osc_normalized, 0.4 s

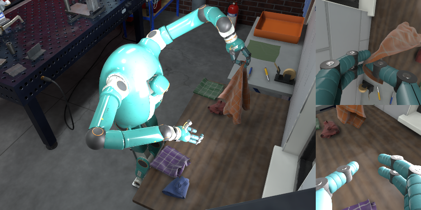R 440 -193 996, 47 67 -57, 82 -57 1, 30, tips 0 -24 146, 12 23 147, -12 23 147. L 567 128 1245, 57 -2 -82, -82 -3 -56, 0, tips 0 3 142, 12 -4 145, -12 -5 144. Base. Camera 674 -1058 2078, -33 63 -70, 91 42 -4

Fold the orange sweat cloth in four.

[0.000, 0.000, 0.000, 0.000, 0.000, 0.000, 0.52, 0.000, 0.000, 0.000, 0.000, 0.000, 0.000, 0.000, 0.000, 0.000, -0.003, -0.002, 0.003, 0.005, 0.002, 0.002, 1.00, 0.000, 0.000, 0.000, 0.000, 0.000, 0.000, 0.000, 0.000, 0.000, 0.000, 0.000, 0.000]
